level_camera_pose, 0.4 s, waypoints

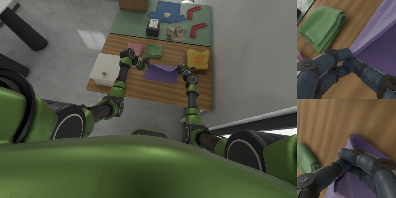R 245 795 569, -8 74 67, 29 66 -69, 0, tips 0 0 142, 12 -3 143, -12 5 147. L -10 769 606, 43 65 63, 38 51 -77, 0, tips 0 6 144, 12 -2 147, -12 2 146. Base. Camera 871, 0 93 36, 100 0 0
R561699392492574567529566431000t500500500i500500500m500500500 L497692402543565563538551423000t500500500i500500500m500500500 B500500500

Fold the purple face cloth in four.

R560702388492572569529568433000t500524482i500482489m500474485 L496697395542566562537550422001t500471480i500525485m500523485 B499500500
